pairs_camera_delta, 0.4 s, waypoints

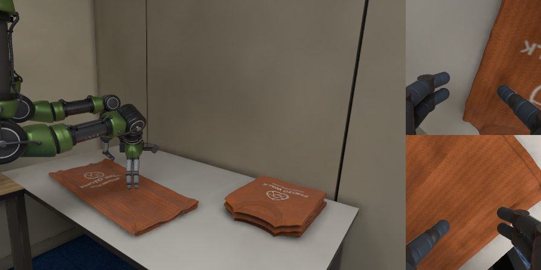R -238 157 1007, -3 98 19, 13 19 -97, 61, tips 0 -40 145, 12 39 147, -12 39 147. L -394 78 1345, 19 78 59, -46 60 -65, 62, tips 0 40 145, 12 -39 147, -12 -39 146. Base. Camera 510, 4 -97 -24

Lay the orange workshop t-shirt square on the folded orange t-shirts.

R: position x=-49 y=-2 z=+8 rotation rx=+1.3 ry=-9.6 rz=-1.8 grip=+1 thumb thumb_x=+0 thumb_y=+0 thumb_z=+0 index index_x=+0 index_y=+0 index_z=+0 middle middle_x=+0 middle_y=+0 middle_z=+0 | L: position x=+28 y=+11 z=-25 rotation rx=-0.8 ry=+27.6 rz=+6.4 grip=+1 thumb thumb_x=+0 thumb_y=+0 thumb_z=+0 index index_x=+0 index_y=+0 index_z=+0 middle middle_x=+0 middle_y=+0 middle_z=+0
